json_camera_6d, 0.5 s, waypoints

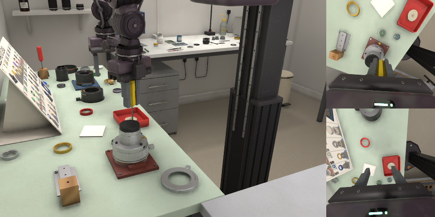R -193 -129 1013, -1 92 40, 92 -15 37, 62. L -88 -19 797, -1 92 40, 70 -28 66, 20. Base. Camera 471, 1 -92 -40
{"right": {"position": [-0.193, -0.129, 1.013], "rotation": [-0.401, -0.373, 0.837, 0.916, -0.149, 0.372], "gripper": 0.062}, "left": {"position": [-0.088, -0.019, 0.797], "rotation": [-0.713, -0.288, 0.639, 0.701, -0.279, 0.656], "gripper": 0.020}, "base": [0.000, 0.000, 0.000]}

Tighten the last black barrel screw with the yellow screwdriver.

{"right": {"position": [-0.194, -0.130, 1.013], "rotation": [-0.400, -0.372, 0.838, 0.916, -0.147, 0.372], "gripper": 0.062}, "left": {"position": [-0.085, -0.018, 0.799], "rotation": [0.310, -0.375, 0.874, 0.951, 0.132, -0.281], "gripper": 0.000}, "base": [0.000, 0.000, 0.000]}
